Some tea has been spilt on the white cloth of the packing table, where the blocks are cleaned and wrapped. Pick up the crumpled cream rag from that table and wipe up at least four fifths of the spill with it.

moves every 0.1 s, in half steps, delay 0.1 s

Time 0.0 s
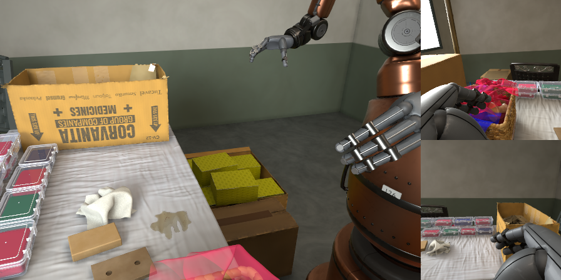C525 R545546493470561426405479521081t513490603i518589604m503590605r489590602e606456507 L545540339434568531557518580080t513510603i518411604m503411605r489410602e636455351

hold
R492504491
R480510479502502500500
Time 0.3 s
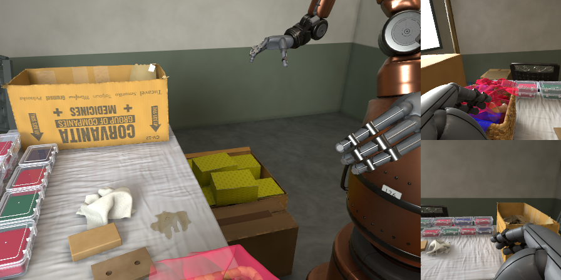C525 R545546493470561426405479521081t513490603i518589604m503590605r489590602e606456507 L545540339434568531557518580080t513510603i518411604m503411605r489410602e636455351

R463520462502504502500
R447530448504506501500
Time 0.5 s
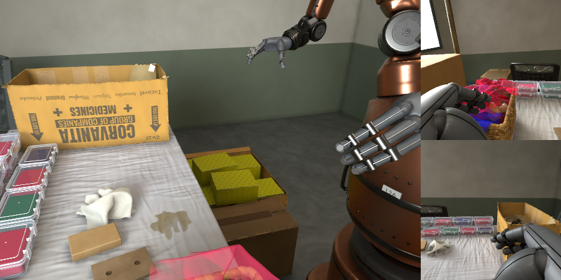C525 R542548490470561427405478522081t513490603i518589604m503590605r489590602e605456507 L545540339434568531557518580080t513510603i518411604m503411605r489410602e636455351

R437534438504508501500
R434536434504508501500
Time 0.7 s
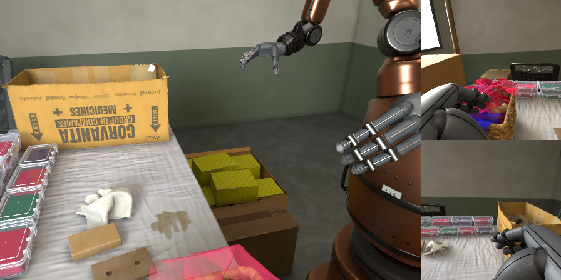C525 R536551484468562429405478523081t513490603i518589604m503590605r489590602e599458507 L545540339434568531557519580080t513510603i518411604m503411605r489410602e636455351

R434536434504508501500
R434538432504508501500
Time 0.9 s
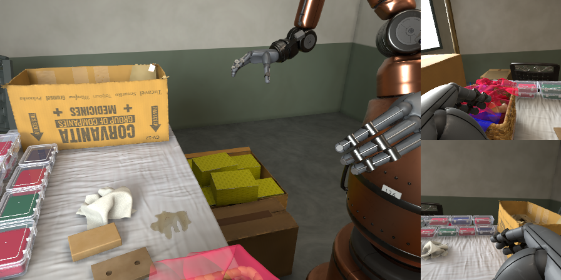C525 R530554478466563430406477525081t513490603i518589604m503590605r489590602e592461505 L544540339434568531557518580080t513510603i518411604m503411605r489410602e636455351

R432538432504508501500
R432536434504508501500
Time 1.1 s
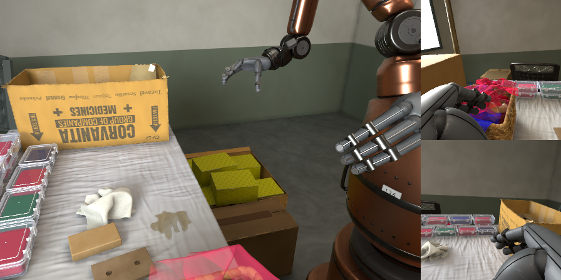C525 R521560469464564432407477528081t513490603i518589604m503590605r489590602e584465502 L544540339434568531557519580080t513510603i518411604m503411605r489410602e636455351

R434536432504508501500
R434536432504510501500
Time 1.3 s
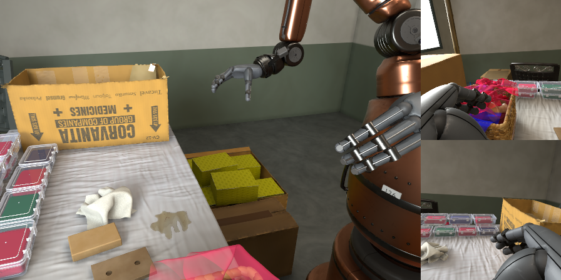C525 R514564462462565434408476530081t513490603i518589604m503590605r489590602e577469498 L544540339434568531557518580080t513510603i518411604m503411605r489410602e636455351

R432536432504510501500
R434536434504508501500e449542436
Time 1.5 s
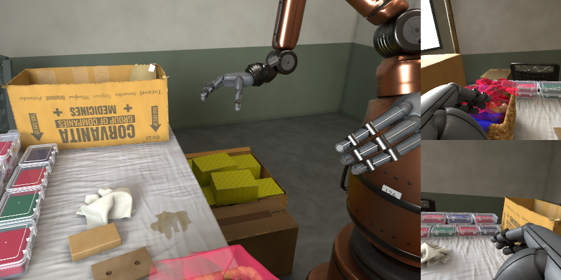C525 R506568454459566437409475533081t513490603i518589604m503590605r489590602e570473492 L544540339434568531557519580080t513510603i518411604m503411605r489410602e636455351

R434536434504508501500
R434536432504508501500
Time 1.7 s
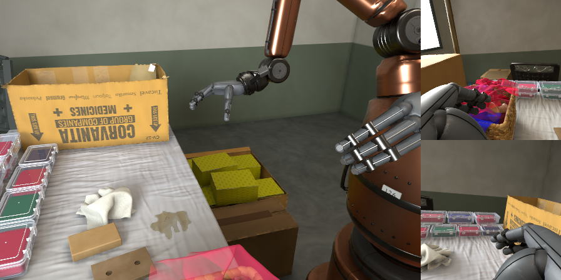C525 R499572447457567439410474535081t513490603i518589604m503590605r489590602e564477486 L544540339434568531557519580080t513510603i518411604m503411605r489410602e636455351

R434536432504508501500
R434536434504508501500
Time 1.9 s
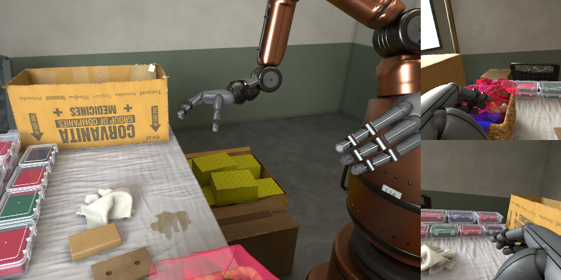C525 R492576440456567441411473537081t513490603i518589604m503590605r489590602e560482479 L544540339434568531557518580080t513510603i518411604m503411605r489410602e636455351

R434536434504508501500
R432536432504508501500
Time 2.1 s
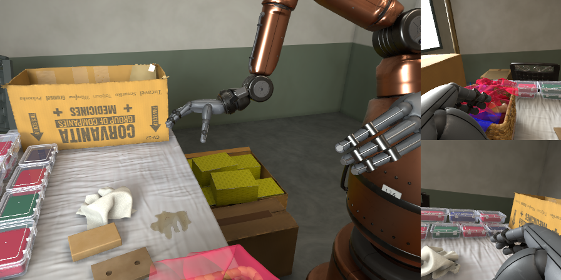C525 R485580433454568443412473539081t513490603i518589604m503590605r489590602e556488472 L544540339434568531557518580080t513510603i518411604m503411605r489410602e636455351

R434536434504508501500
R439534437504508501500
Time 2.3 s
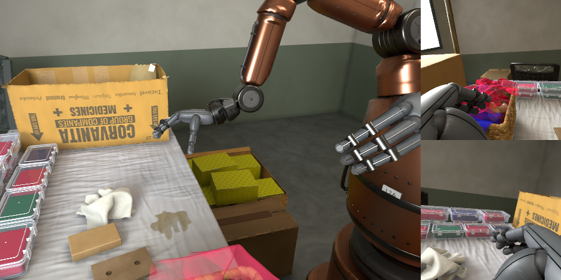C525 R477584425452569446413472541081t513490603i518589604m503590605r489590602e554494465 L544540339434568531557518580080t513510603i518411604m503411605r489410602e636455351

R449528448504506501500
R461520462504504501500
